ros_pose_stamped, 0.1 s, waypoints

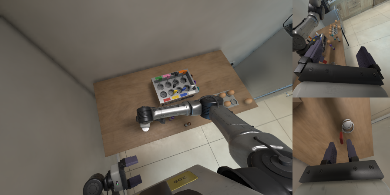R 319 -54 164, 0 0 -100, -94 33 0, 30. L 112 64 311, -8 -98 -18, -82 16 -54, 94. Base. Camera 211 -20 901, 32 -12 -94, -36 -93 0
right_pose: {position: {x: 0.3186, y: -0.0540, z: 0.1638}, orientation: {x: 0.580, y: -0.815, z: 0.002, w: 0.001}}
right_gripper: {position: 0.0301}
left_pose: {position: {x: 0.1116, y: 0.0643, z: 0.3110}, orientation: {x: 0.336, y: -0.689, z: 0.553, w: 0.326}}
left_gripper: {position: 0.0940}
base: {forward: 0.0000, left: 0.0000, turn_left: 0.000}

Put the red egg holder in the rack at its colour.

right_pose: {position: {x: 0.3178, y: -0.0539, z: 0.1209}, orientation: {x: 0.580, y: -0.815, z: 0.001, w: 0.001}}
left_pose: {position: {x: 0.1120, y: 0.0645, z: 0.3104}, orientation: {x: 0.335, y: -0.690, z: 0.553, w: 0.326}}
base: {forward: 0.0002, left: -0.0001, turn_left: 0.000}
